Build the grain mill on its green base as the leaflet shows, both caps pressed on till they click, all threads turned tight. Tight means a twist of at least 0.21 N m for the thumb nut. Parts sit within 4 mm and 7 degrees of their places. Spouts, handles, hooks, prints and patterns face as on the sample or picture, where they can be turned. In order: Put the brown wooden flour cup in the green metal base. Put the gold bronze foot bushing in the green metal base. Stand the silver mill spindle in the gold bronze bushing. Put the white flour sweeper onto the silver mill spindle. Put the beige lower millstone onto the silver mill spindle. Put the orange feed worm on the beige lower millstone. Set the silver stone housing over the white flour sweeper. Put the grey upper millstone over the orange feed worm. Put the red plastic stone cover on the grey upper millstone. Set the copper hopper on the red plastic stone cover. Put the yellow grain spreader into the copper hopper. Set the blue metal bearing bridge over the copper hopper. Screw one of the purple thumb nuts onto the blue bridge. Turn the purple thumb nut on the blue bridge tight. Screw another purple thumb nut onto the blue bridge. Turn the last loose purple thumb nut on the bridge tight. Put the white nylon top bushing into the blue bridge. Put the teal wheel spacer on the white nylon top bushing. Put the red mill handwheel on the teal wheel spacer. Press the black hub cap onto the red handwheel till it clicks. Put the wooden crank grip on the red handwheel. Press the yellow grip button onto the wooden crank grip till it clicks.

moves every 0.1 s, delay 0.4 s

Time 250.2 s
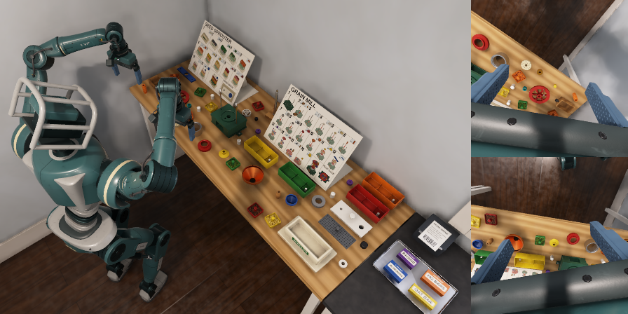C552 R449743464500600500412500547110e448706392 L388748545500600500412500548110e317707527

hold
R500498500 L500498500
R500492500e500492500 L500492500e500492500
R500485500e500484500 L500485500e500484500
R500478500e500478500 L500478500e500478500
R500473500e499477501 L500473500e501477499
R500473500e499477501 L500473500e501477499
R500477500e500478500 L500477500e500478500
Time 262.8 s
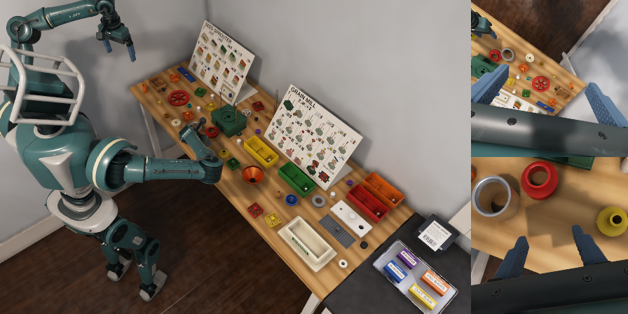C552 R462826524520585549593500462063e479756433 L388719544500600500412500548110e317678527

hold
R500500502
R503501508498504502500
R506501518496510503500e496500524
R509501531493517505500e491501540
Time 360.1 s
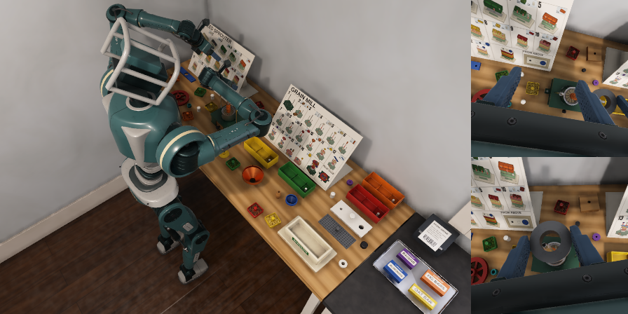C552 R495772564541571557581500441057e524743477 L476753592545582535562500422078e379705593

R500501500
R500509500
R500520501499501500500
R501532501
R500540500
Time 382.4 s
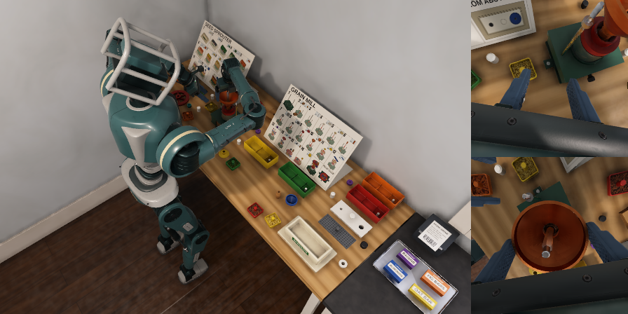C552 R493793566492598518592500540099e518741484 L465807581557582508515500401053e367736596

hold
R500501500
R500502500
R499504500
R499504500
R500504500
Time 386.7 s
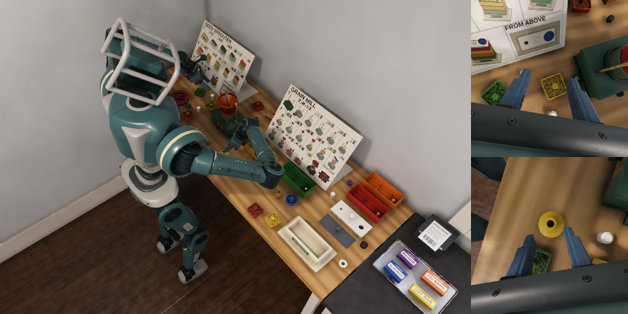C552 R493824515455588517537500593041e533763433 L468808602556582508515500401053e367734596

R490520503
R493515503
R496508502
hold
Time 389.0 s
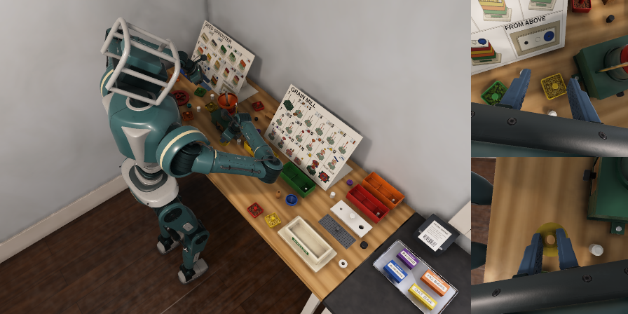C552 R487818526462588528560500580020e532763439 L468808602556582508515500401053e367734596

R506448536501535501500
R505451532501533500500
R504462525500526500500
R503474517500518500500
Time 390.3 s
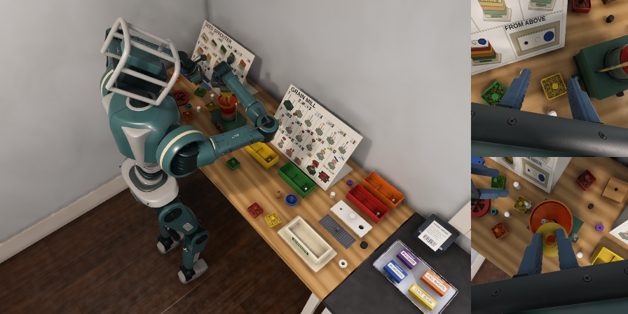C552 R492773556505588548599500489020e529742469 L468808602556582508515500401053e367734596

R497505514503500497500
R500507507
R501509502
R500511501
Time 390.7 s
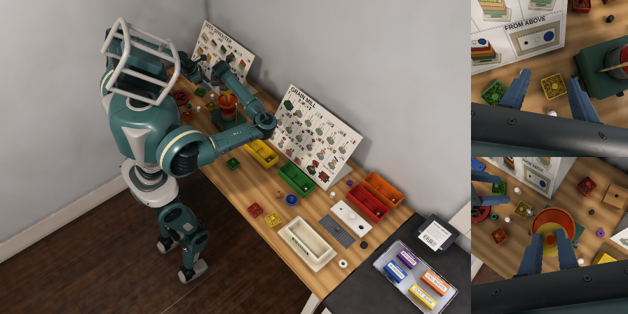C552 R491773562508586550599497489020e526741473 L468808602556582508515500401053e367734596

R500511500
R501510500
R501509500
R500506500
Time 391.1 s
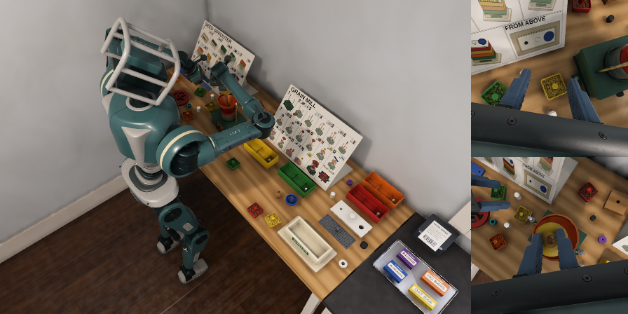C552 R491776564509585552599496488020e526742474 L468808602556582508515500401053e367734596

R500503500
hold
hold
R501503501499500501500
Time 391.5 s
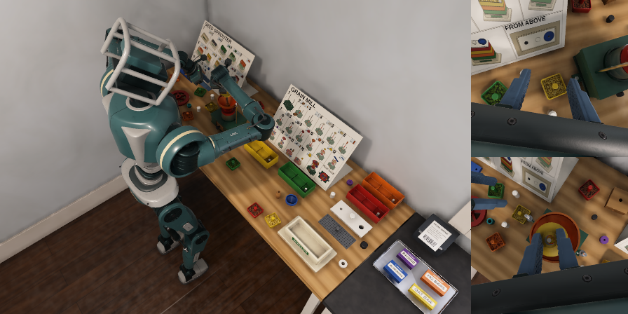C552 R491780564509585552599497488020e526744473 L468808602556582508515500401053e367734596

R502507502498500502500
R503508504498500503500
R505506504498500503500
R505504505497500503500
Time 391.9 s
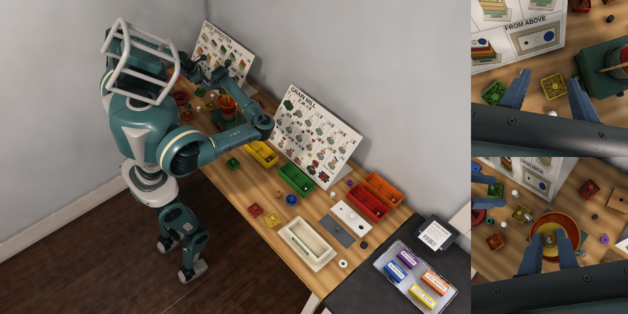C552 R491781564509585552599497488020e526745473 L468808602556582508515500401053e367734596

R505504505497500503500
R503506503498500502500
R502508501499500501500
R499512499500500499500
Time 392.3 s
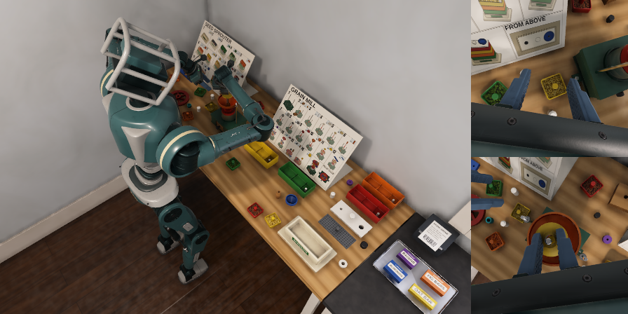C552 R493784566505587549599500489020e525746474 L468808602556582508515500401053e367734596

R497517498501500498500
R497524498
R499527499501500499500
R501523500
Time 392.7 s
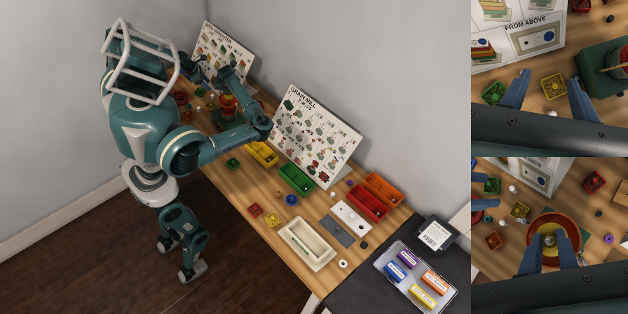C552 R494786567503588547599502489020e525747475 L468808602556582508515500401053e367734596

R500517500
R500509500
R500503500500500500511
L500500500
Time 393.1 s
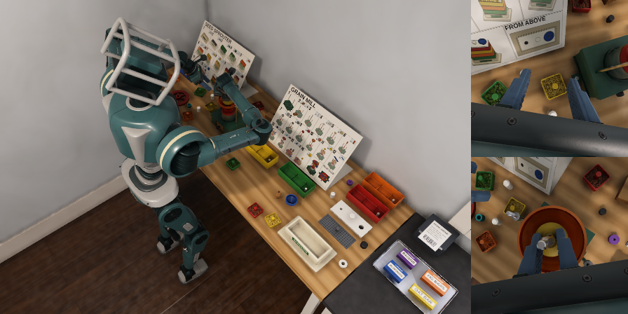C552 R493797566505588548599500489020e524753473 L468808602556582508515500401053e367734596

hold
hold
hold
hold
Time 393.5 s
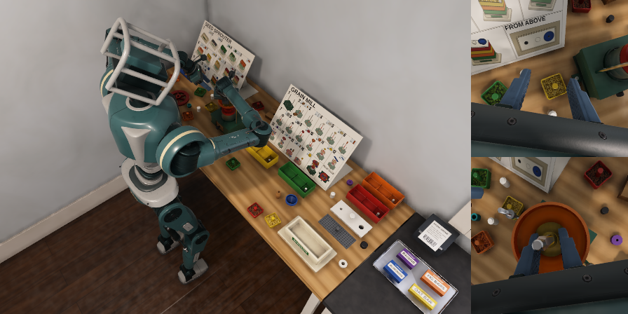C552 R493799566505588548599500488031e524754473 L468808602556582508515500401053e367734596

R499491495 L496502508499493501492
R499481490 L491505516498485501500
R500472484 L486508526496476502500
R502467480 L482511534495469502500e499502500
R512467475 L479512539495464502500e502500501
R523472471 L478512539495463502500
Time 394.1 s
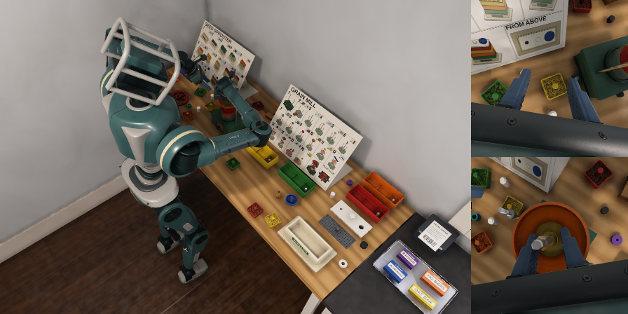C552 R493797565505588548599500489031e525752472 L467808604555583511521499402048e366735596

R533486466 L478512539494463502500
R539501463 L477512538494463502500
R542514462 L477512538495463503500
R542520463 L477512537495463503500
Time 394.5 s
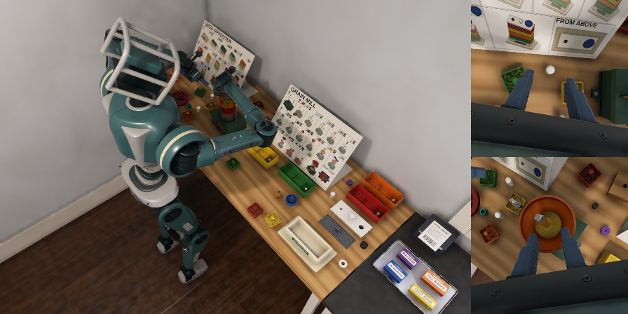C552 R496784556505588548599500489031e531746463 L459813618544585528561494421045e367735596

R540522464 L476512536494462502500e518502504
R536521467 L476512536494462502500e522502504
R528516475 L477512536495463502500e525504504
R518511483 L477513535495464503500
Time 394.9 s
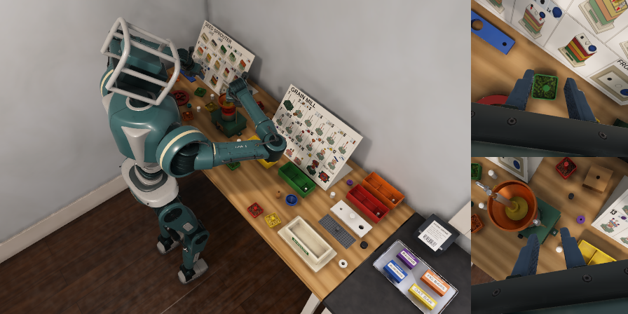C552 R510784543505588548599500489031e535747448 L451817632526589538590492458045e370737597

R509505492 L477512534495464503500
L479510531495466502500
L484508524496473501500
R500500500 L489505517498482501500
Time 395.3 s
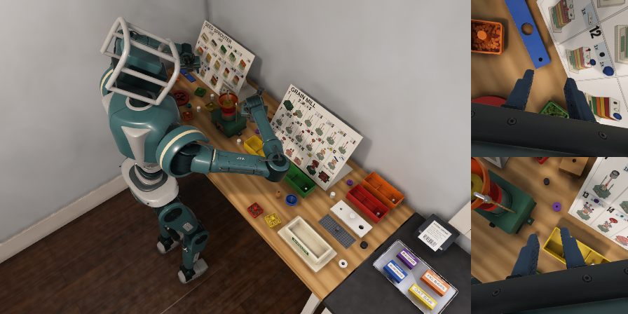C552 R525793528505588548599500489031e536750428 L440823649499593537598494518045e381739599

L494502509499491501500
L497501504500497501500
hold
hold
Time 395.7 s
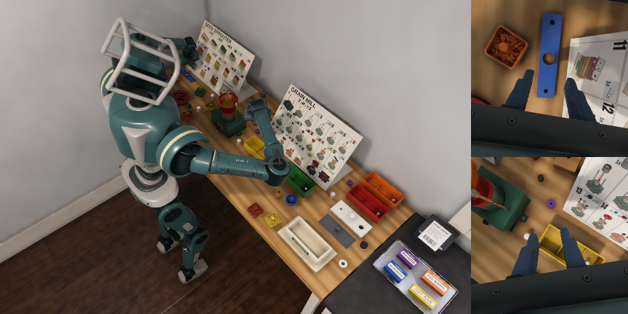C552 R527793527505588548599500489031e536750427 L433827659483595527583499556045e391744599

L498509502
L496519505
L495525506
L495524506
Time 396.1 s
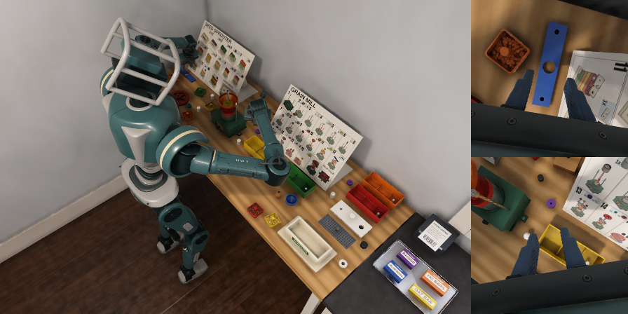C552 R527793527505588548599500489031e536750427 L431828662480595524578501562045e395745598

L496520505
L497515504
L499508502
hold
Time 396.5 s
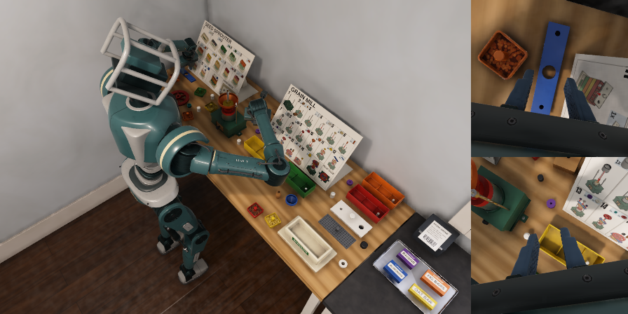C552 R527793527505588548599500489031e536750427 L430834663480595524578501562045e398750597

hold
L500500500500500500460
L500500501500500500460
L500500500500500500460
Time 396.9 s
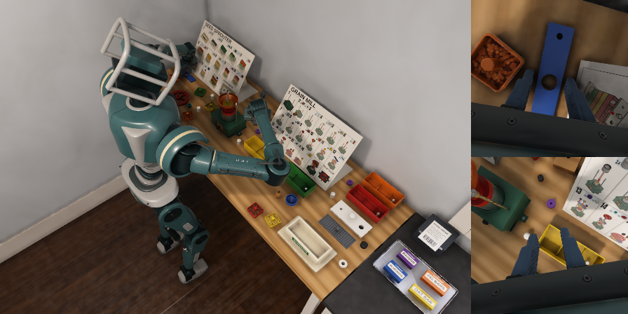C552 R527793527505588548599500489031e536750427 L428841665480595524578501562045e402755595

L500500500500500500465
hold
hold
hold
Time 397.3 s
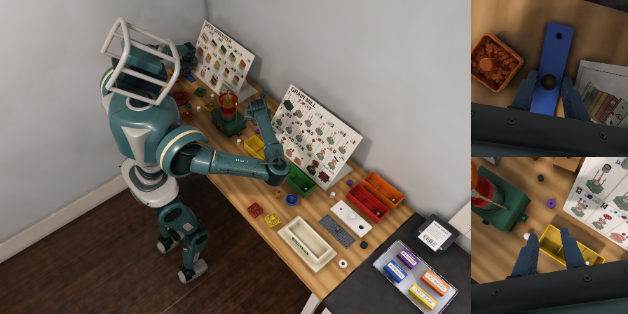C552 R527793527505588548599500489031e536750427 L428841665480595524578501562034e402755595

hold
L500489499
L502477497
R500500500 L509468486
L518466472
L524464461500500500500
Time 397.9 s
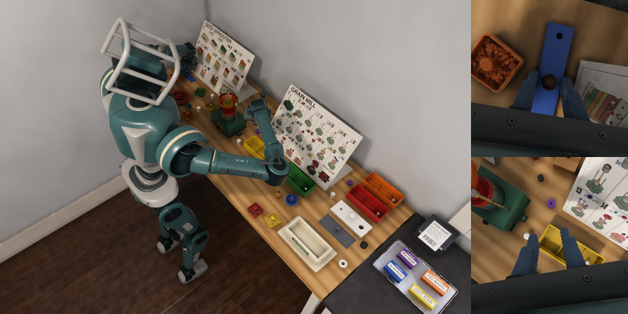C552 R527793527505588548599500489031e536750427 L428841665480595524578501562033e401754596

L527463457
L529462455e494474502
L529461455e498478501
L529462455e503482500
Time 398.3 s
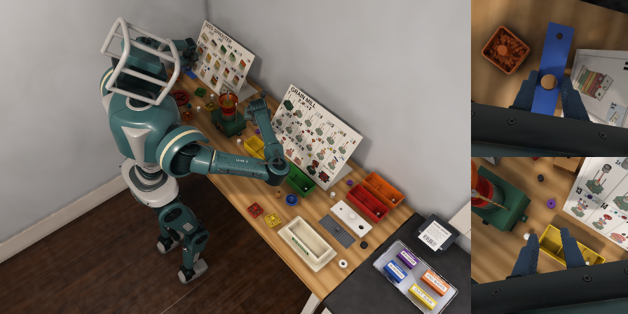C552 R527793527505588548599500489031e536750427 L432829659480595525578500562033e394746598

L529462455e508485500
L530462455e513483499
L529462455
L529462455
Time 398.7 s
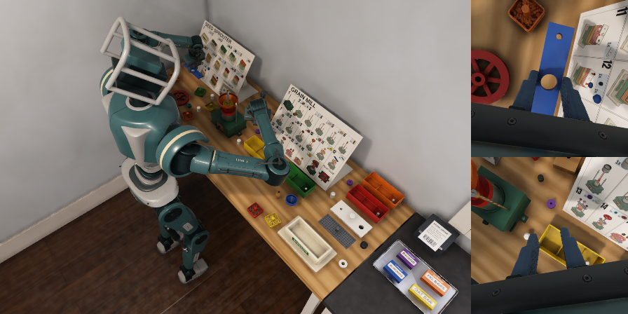C552 R527794527505588548599500489031e536750427 L445812639481595525579499562033e390734599

L529461455
L529463455
L530464454
L531468453e533482490
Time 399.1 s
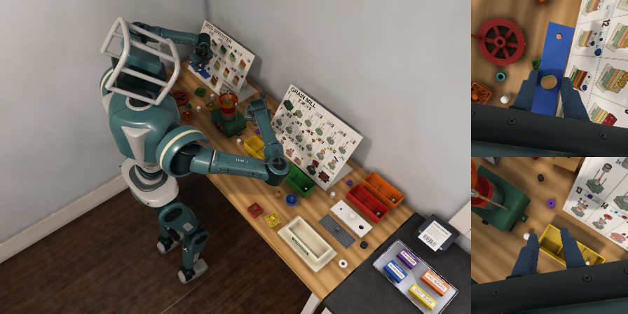C552 R527794527505588548599500489031e536750427 L455798623481595525578499562033e393729599

L532474450e537483487
L533482448
L534490447
L534499448
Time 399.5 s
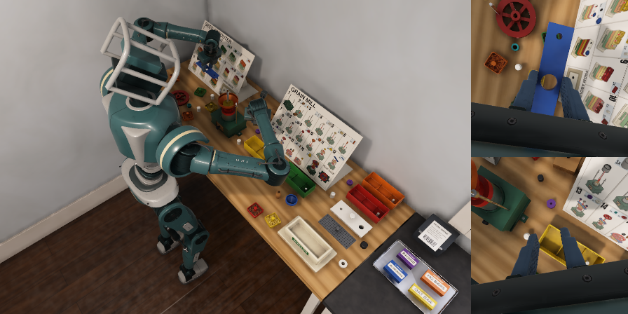C552 R527793527505588548599500489031e536750427 L467782604481595525578500562033e403722597

L532505451
L525507462
L516506474
L508503488
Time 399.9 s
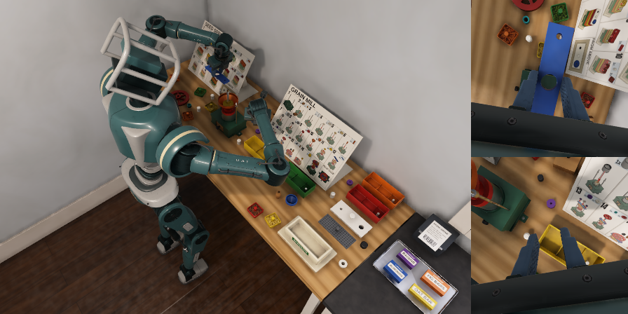C552 R527793527505588548599500489031e536750427 L483774580480595525578500562033e424717588

L502501496
L500500500
hold
L500501501
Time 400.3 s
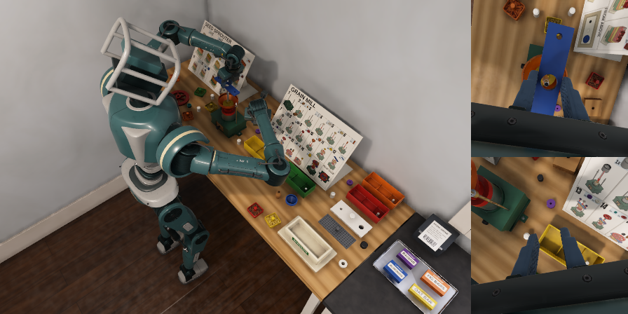C552 R527793527505588548599500489031e536750427 L491776566480595525578500562033e433718583

L500509501
L500517502
L500519501
L500516501
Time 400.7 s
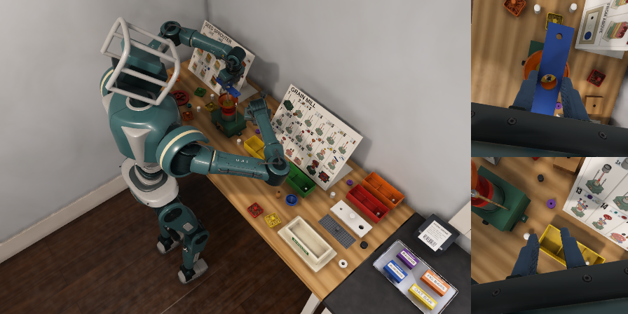C552 R527793527505588548599500489031e536750427 L492777565481595525578500562033e434718582

L500513500
L500511500
L500506500
hold
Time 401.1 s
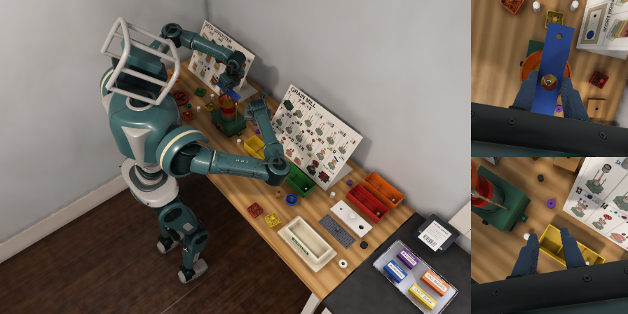C552 R527793527505588548599500489031e536750427 L492784566481595525578500562033e435722583

L500500500
hold
L500501500
L500503499499500500500
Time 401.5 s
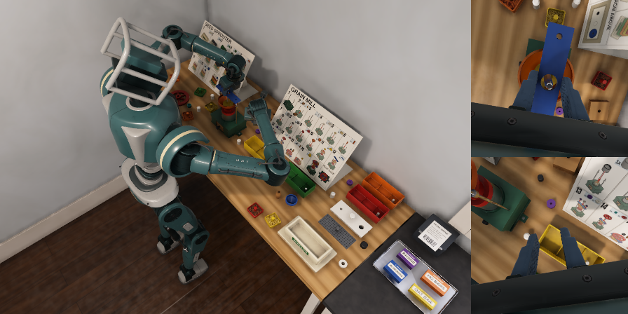C552 R527793527505588548599500489031e536750427 L492787566481595525578500562033e435723583

L500505499
hold
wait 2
L500500500
L500501500
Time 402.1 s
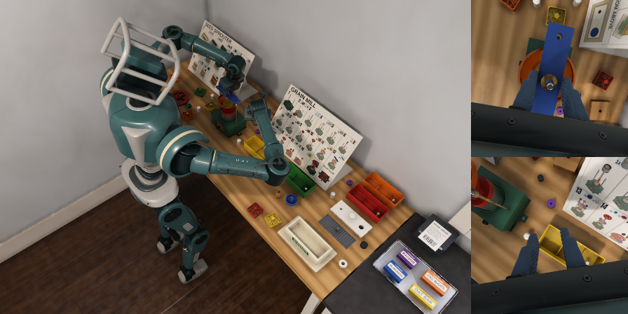C552 R527793527505588548599500489031e536750427 L492788566481595524578500562033e435724583

L500502500
L500503500
L500504500
L500505500
L500505500
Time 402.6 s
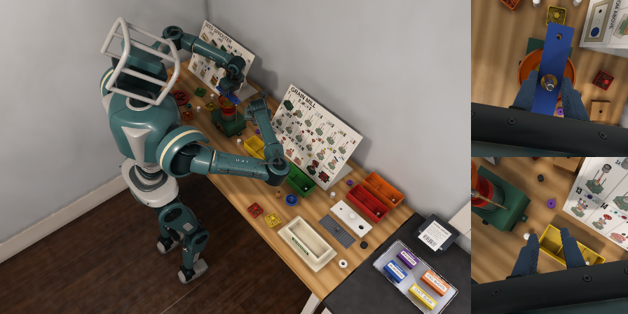C552 R527793527505588548599500489031e536750427 L492789566481595524578500562033e435724583

L500505500
L500505500
L501505499
L501504500
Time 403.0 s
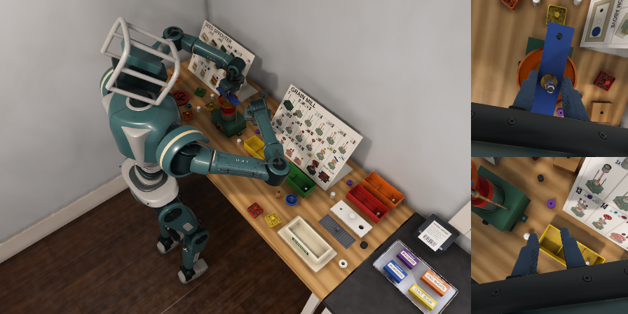C552 R527793527505588548599500489031e536750427 L492791566481595524578500562033e435725583

L500504500
L499504500
L500503500
L500501500
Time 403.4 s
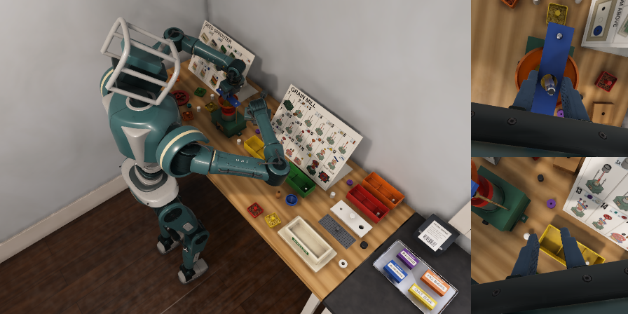C552 R527793527505588548599500489031e536750427 L492793565481595524578500562033e435726583

hold
hold
L500502500
L500504500
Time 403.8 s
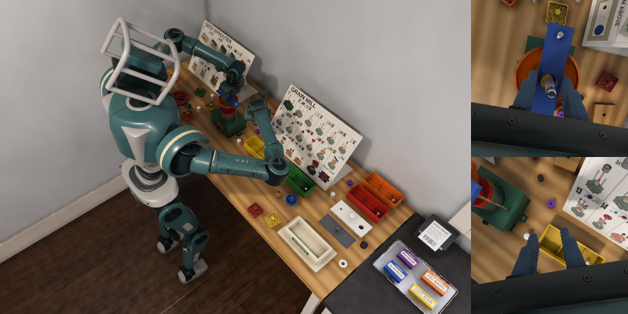C552 R527793527505588548599500489031e536750427 L492794566481595524578500562033e436727583

L500504500
L500502500500500500510
hold
hold
hold
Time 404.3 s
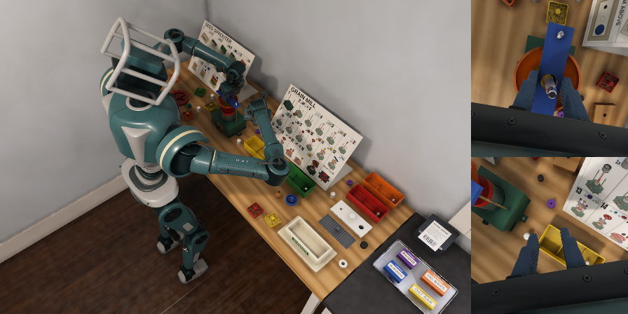C552 R527793527505588548599500489031e536750427 L492795566481595524578500562033e436728583

hold
hold
R500506504497495499515 L500489500
R501513510494489498500 L500476500
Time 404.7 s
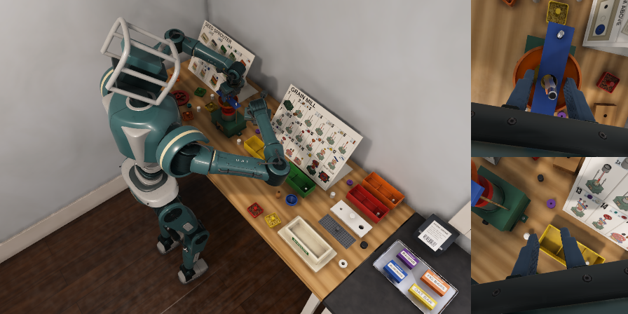C552 R527793527505588548599500489031e536750427 L492796566481595524578500562043e436728583

R502522517491481496500 L500463500
R502529521489475494500 L497457498500501500500
R502533524487471494500 L486458490500507500500e488471502
R503534525486470494500 L473466481501515500500e481465503
R503534525486469493500 L463489475501520500500e478476507
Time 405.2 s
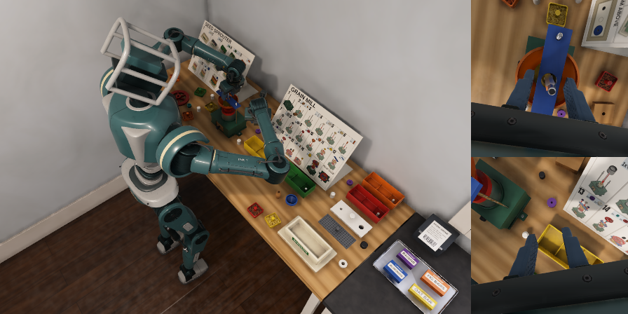C552 R527796529503589545600499496040e536751431 L492791565481595524578500562043e435726583

R504534524486469493500 L458512471500522500500e480493510
R505532524486470493500 L457529470499523501500
R505530522487473494500 L458535470499522501500
R504523517491479495500 L460536471500521500500
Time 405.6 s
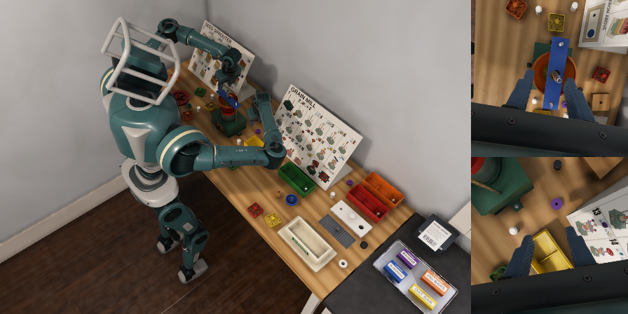C552 R528809539496596528594494535046e534752449 L487775562484595526584499554043e430714584

R504515511494486496500 L463533474500519500500
R503507505497493498500 L472526479499515501500e503518503
R501503502499497499500 L481518486499511501500e502516503
R501501500 L491509493
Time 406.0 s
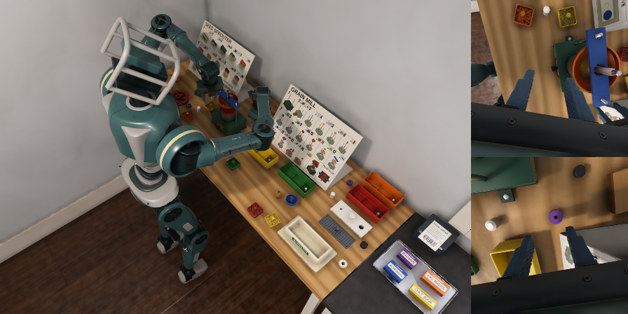C552 R529822549497600506570498571046e524754472 L469783550493595530597499524043e424714588

L497503497
L500500499500500500500
hold
R500502500
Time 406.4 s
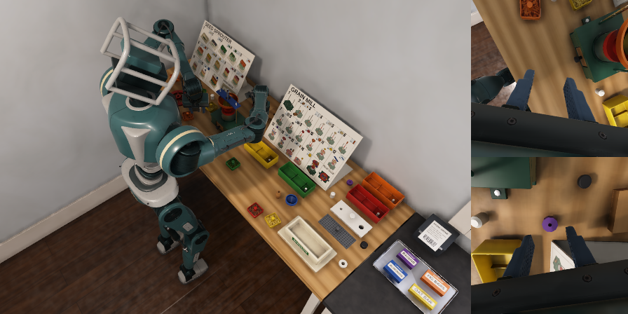C552 R530827552499600500560501580046e519756479 L456795541501595531600499500043e425722589

R500510500
R500519500
R500524500
R500524500
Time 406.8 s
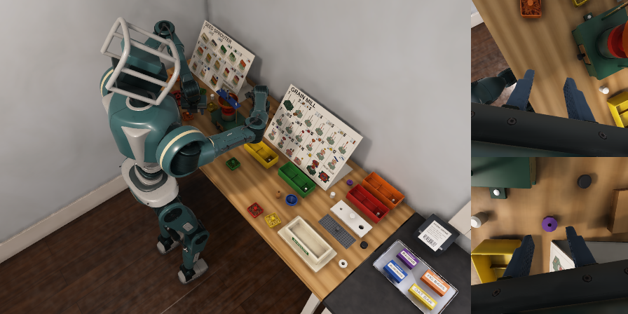C552 R530827552499600500560500580046e519755479 L456795540501595531600499500043e425722589

R500520500
R500515500
R500508500
hold
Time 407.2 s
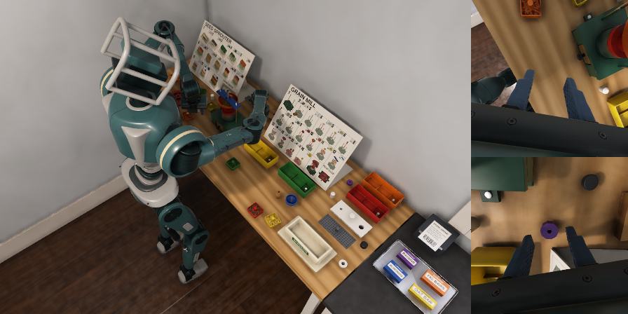C552 R530834552499600500560500580046e516759481 L456795540501595531600499500043e425722589

hold
R500500500500500500460
R501500500500500500460
R500500500500500500460
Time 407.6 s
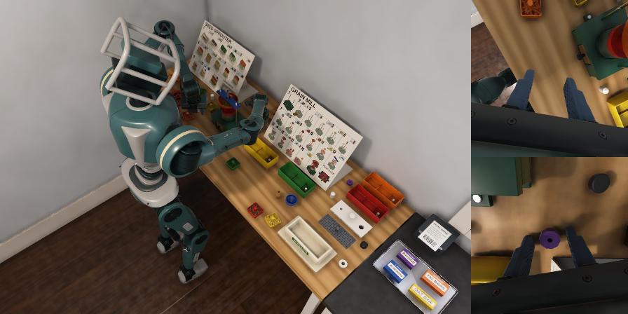C552 R530840552499600500560500580046e513762482 L456795540501595531600499500043e425722589

R500500500
hold
hold
hold
